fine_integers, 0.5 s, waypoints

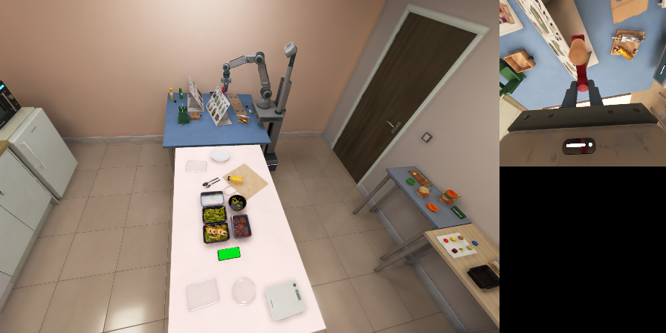R 506 -61 343, 4 26 -96, -99 17 1, 20. Base. Camera 875 2086 1430, -25 -65 -72, -97 22 13
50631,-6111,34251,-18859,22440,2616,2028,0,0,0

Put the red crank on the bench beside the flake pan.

64871,1677,23986,-15016,24777,1986,0,-26,0,5
